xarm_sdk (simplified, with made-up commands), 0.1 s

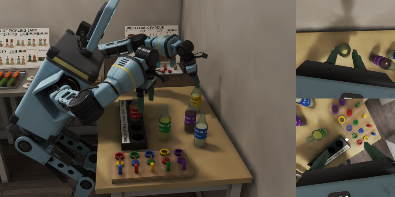R 452 -331 259, -1 0 -100, -33 -94 1, 110. L 724 67 174, 38 -5 -92, -14 -99 -1, 42. Base. Camera 466 -1449 861, -1 89 -46, 100 1 1
right.set_servo_cartesian([452.4, -331.1, 259.4, 179.6, 0.4, -19.3])
right.set_gripper_position(850)
left.set_servo_cartesian([724.1, 67.0, 174.3, -179.6, -22.4, -8.1])
left.set_gripper_position(325)
base.move(0.0, 0.0, 0.0)

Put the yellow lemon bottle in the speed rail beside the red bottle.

right.set_servo_cartesian([452.3, -331.3, 258.9, 179.6, 0.4, -19.3])
left.set_servo_cartesian([724.4, 67.3, 171.5, -179.6, -22.4, -8.0])
base.move(-0.1, -0.1, 0.0)
